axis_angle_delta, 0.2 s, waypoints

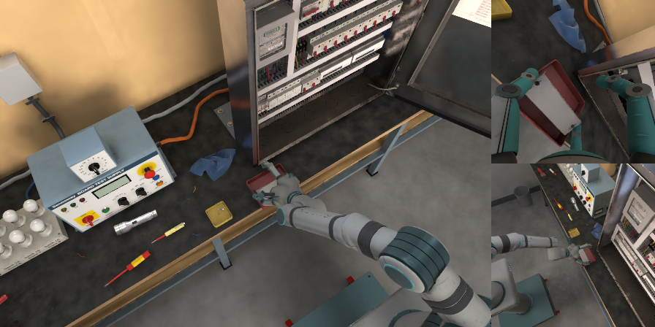R 701 44 821, 81 -1 -59, 28 -88 39, 139, tips 0 -85 185, 51 30 179, -77 55 183. Camera 231 382 2040, 42 -21 -88, -53 -85 -4

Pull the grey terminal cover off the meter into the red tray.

position: 0.0 0.0 0.0; rotation: -0.79 0.61 -0.01 0.1; gripper: 14.4; thumb: 0.0 -1.3 -0.2; index: -0.1 0.0 -0.1; middle: -0.2 -0.3 0.1
